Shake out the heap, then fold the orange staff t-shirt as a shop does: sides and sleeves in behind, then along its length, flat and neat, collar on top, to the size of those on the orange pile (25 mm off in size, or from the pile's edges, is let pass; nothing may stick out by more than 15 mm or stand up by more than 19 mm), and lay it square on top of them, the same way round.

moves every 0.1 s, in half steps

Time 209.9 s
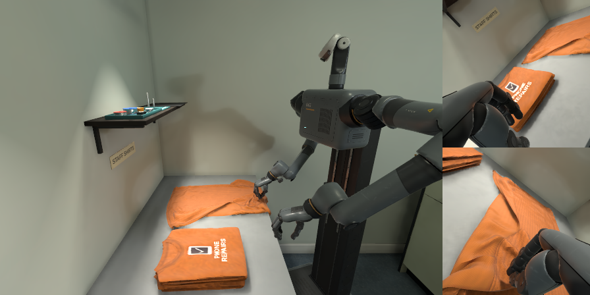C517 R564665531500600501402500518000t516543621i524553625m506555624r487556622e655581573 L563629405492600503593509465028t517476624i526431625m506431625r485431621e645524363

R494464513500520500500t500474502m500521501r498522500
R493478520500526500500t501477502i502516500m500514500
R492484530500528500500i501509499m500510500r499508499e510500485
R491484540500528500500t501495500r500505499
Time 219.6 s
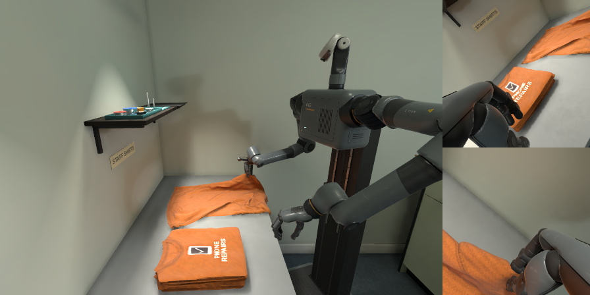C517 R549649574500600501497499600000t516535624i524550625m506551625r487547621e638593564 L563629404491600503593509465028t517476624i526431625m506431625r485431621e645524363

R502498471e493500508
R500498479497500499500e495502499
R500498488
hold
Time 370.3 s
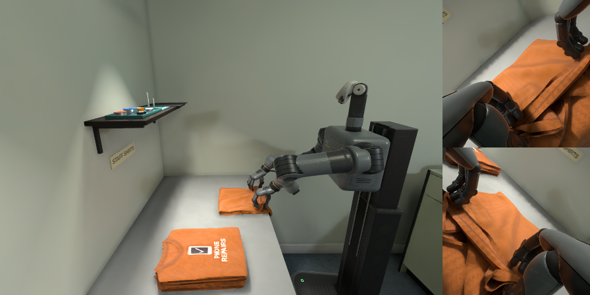C517 R562670562493600499403493477028t517525624i526569624m506569625r485569621e674618594 L561668515493600502598507482029t517476623i526431625m506431625r485431621e568577433

R508502498503500482500 L507500500497500483500
R513500499503500482500 L513500502496500481500
R516498500504500486500 L517500502495500484500
R521498500503500489500 L521498500498500489500
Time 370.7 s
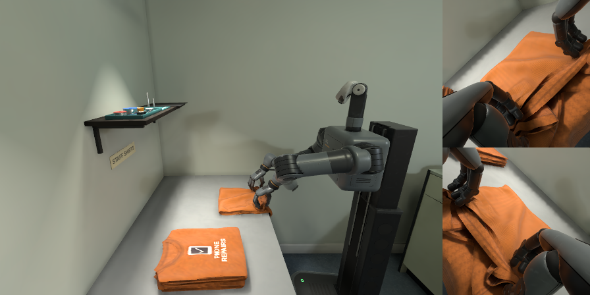C517 R564670562505600501403505477028t517525624i526569624m506569625r485569621e670616596 L564669515506600499598494482029t517476623i526431625m506431625r485431621e568576432

R523498500502500492500 L522498499498500492500
R523500500500500493500 L521498500499500494500
R522500501 L522500501e500496507
R522500501 L523502500
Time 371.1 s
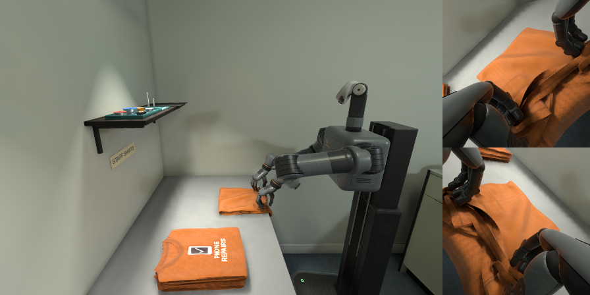C517 R569670562510599502403510477028t517525624i526569624m506569625r485569621e672614597 L569668515510599498598490482029t517476623i526431625m506431625r485431621e568576432

R521502500 L522502501499500498500
R518502499 L519502501
R514504501502500499500 L514502501
R510502501 L510502501
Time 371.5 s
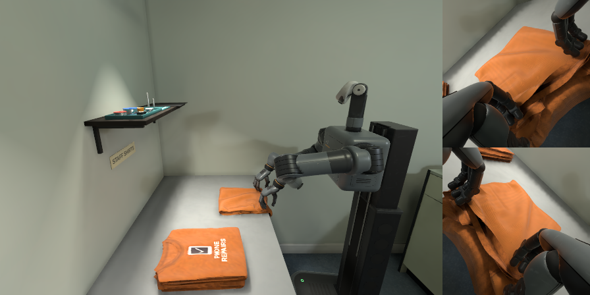C517 R573670562510599502403510477028t517525624i526569624m506569625r485569621e676613597 L573669515511599498598489482029t517476623i526431625m506431625r485431621e568577434

L504502500
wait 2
Rm500499500
hold
R502492499499500503500 L502490499502500503500
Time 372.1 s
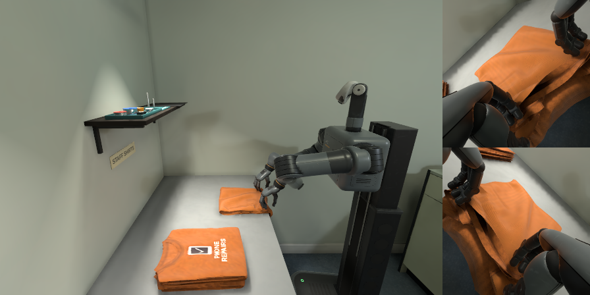C517 R574670562510599502403511477028t517525624i526569624m506569625r485569621e676613597 L573669515511599498598489482029t517476623i526431625m506431625r485431621e568577434

R503480501498500508500 L503478501502500508500
R507470500496500514500 L504470500504500514500
R510468501497500518500 L509466499504500519500
R512474500496502521500 L513472499503498521500e500492516
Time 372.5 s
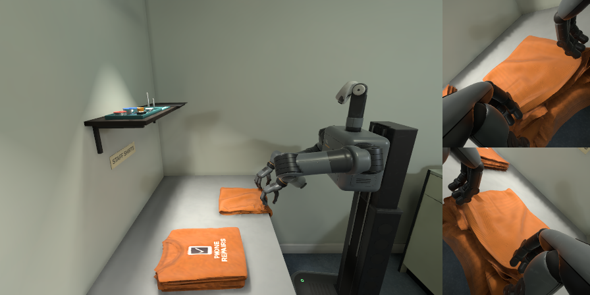C517 R575665562501600500403501477028t517525624i526569624m506569625r485569621e682611596 L574663515501600500598499482029t517476623i526431625m506431625r485431621e568575434

R513482502495504524500 L515484498502496524500e502498527
R516490504495504524500 L517492497502496527500e504510530
R522494506495504524500 L520494495503496526500e506514534
R527494507494506526500 L526496492503494526500
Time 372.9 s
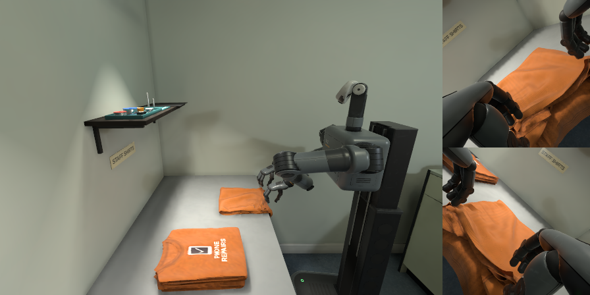C517 R578662563483599497404483480028t517525624i526569624m506569625r485569621e696611589 L577660514482598502597518485029t517476623i526431625m506431625r485431621e569576440

R530494508494506526500 L530496492503494526500
R533496509496506525500 L534498492502496524500
R536500509496506525500 L535498489502496524500
R537500511495504524500 L535500489502494524500e518530543
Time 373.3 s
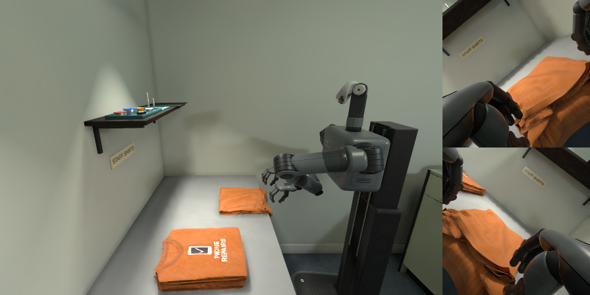C517 R584661564464593494408464485028t517525624i526569624m506569625r485569621e710609578 L583659512464593504593536489029t517476623i526431625m506431625r485431621e571582448

R537502511496504521500 L536502491501494522500e523510563
R531502510497504518500 L531500494501496518500e525474580
R524502509498504513500 L524500493501498513500e527448583
R515502505498502508500 L512500493501498509500e523458560
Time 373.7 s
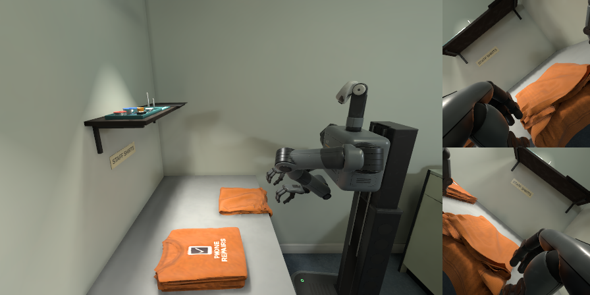C517 R591660566452587493414451488028t517525624i526569624m506569625r485569621e718604571 L590659511451587505587549493029t517476623i526431625m506431625r485431621e576578464

L504500495e512484525
R499500498
hold
Rt500499500m500501500 Lt500501500i500499500m500499500r500498500
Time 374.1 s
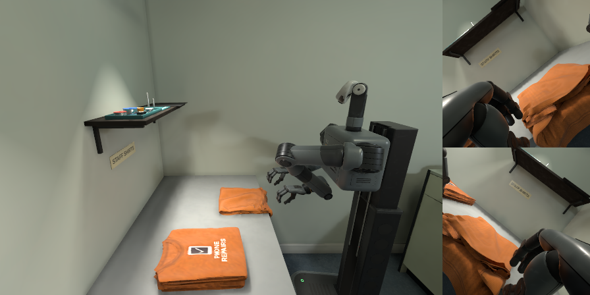C517 R591661566450586493414450489028t517525624i526569624m506569625r485569621e719603571 L590659510450586504586550493029t517476623i526431625m506431625r485431621e578576467

R496498500499504498500t500497500i500503500m500503500r500503500 L496498500499504498500t500503500i500497500m500497500r500497500
R490496499500510496500 L490496499498508497500
R483492498498518492500 L482494497496514493500e484470477
R476490498498524489500m500501500 L475492496497520490500r500499500e476464458
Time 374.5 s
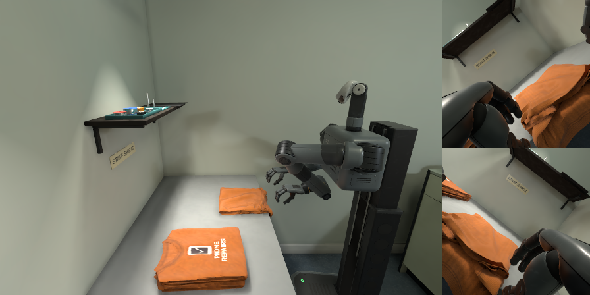C517 R589660567453588496412452496033t517522624i526572624m506571625r485572621e719609564 L588659510452588506587548487034t517479623i526428625m506428625r485428621e576572464

R471490498498528489500 L472490495496524489500e472468444
R471490498498528489500 L473492497496524489500e477468444
R474490499496528489500 L475494496496524489500e479470440
R475494501496528489500 L476494498496524489500e482474437
